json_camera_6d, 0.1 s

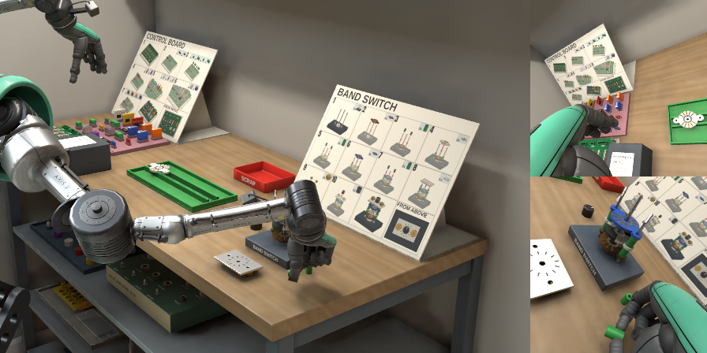R 61 188 1409, -12 92 37, 31 -32 89, 2, tips 18 34 106, 19 57 108, 7 43 68, -10 41 61, -21 41 55. L -425 -248 1824, -1 94 34, -39 31 -87, 96, tips 15 12 123, 21 -106 124, 4 -106 125, -13 -107 122, -28 -104 102. Base. Camera 1525, 1 -94 -34
{"right": {"position": [0.061, 0.188, 1.409], "rotation": [-0.941, -0.226, 0.250, 0.314, -0.322, 0.893], "gripper": 0.002, "thumb": [0.018, 0.034, 0.106], "index": [0.019, 0.057, 0.108], "middle": [0.007, 0.043, 0.068], "ring": [-0.010, 0.041, 0.061], "little": [-0.021, 0.041, 0.055]}, "left": {"position": [-0.425, -0.248, 1.824], "rotation": [0.922, 0.141, -0.360, -0.386, 0.313, -0.868], "gripper": 0.096, "thumb": [0.015, 0.012, 0.123], "index": [0.021, -0.106, 0.124], "middle": [0.004, -0.106, 0.125], "ring": [-0.013, -0.107, 0.122], "little": [-0.028, -0.104, 0.102]}, "base": [0.000, 0.000, 0.000]}

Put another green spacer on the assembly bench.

{"right": {"position": [0.061, 0.182, 1.407], "rotation": [-0.944, -0.012, 0.328, 0.314, -0.324, 0.892], "gripper": 0.000, "thumb": [0.018, 0.035, 0.105], "index": [0.019, 0.055, 0.107], "middle": [0.007, 0.043, 0.069], "ring": [-0.010, 0.041, 0.061], "little": [-0.021, 0.041, 0.055]}, "left": {"position": [-0.425, -0.248, 1.824], "rotation": [0.922, 0.140, -0.360, -0.386, 0.313, -0.868], "gripper": 0.096, "thumb": [0.015, 0.012, 0.123], "index": [0.021, -0.106, 0.124], "middle": [0.004, -0.106, 0.125], "ring": [-0.013, -0.107, 0.122], "little": [-0.028, -0.104, 0.102]}, "base": [0.000, 0.000, 0.000]}
